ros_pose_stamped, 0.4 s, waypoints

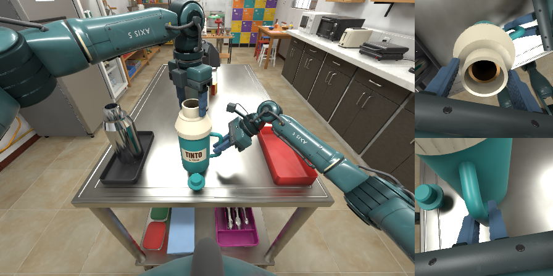R 540 -34 977, 2 71 -70, 100 -2 0, 14. L 541 44 1138, 2 0 -100, -65 -76 -1, 69. Base. Head 0 40. Camera 114 0 1383, 76 0 -65, 0 -100 0
right_pose: {position: {x: 0.5402, y: -0.0338, z: 0.9770}, orientation: {x: -0.660, y: -0.644, z: -0.276, w: 0.271}}
right_gripper: {position: 0.0137}
left_pose: {position: {x: 0.5412, y: 0.0438, z: 1.1383}, orientation: {x: -0.938, y: 0.347, z: -0.008, w: 0.002}}
left_gripper: {position: 0.0693}
base: {forward: 0.0000, left: 0.0000, turn_left: 0.000}
head: {pan: 0.000, tilt: 0.701}

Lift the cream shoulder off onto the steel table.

right_pose: {position: {x: 0.5403, y: -0.0338, z: 0.9770}, orientation: {x: -0.661, y: -0.643, z: -0.276, w: 0.271}}
right_gripper: {position: 0.0067}
left_pose: {position: {x: 0.5412, y: 0.0438, z: 1.1380}, orientation: {x: -0.676, y: 0.736, z: -0.004, w: 0.006}}
base: {forward: -0.0001, left: 0.0001, turn_left: 0.000}
head: {pan: -0.001, tilt: 0.699}
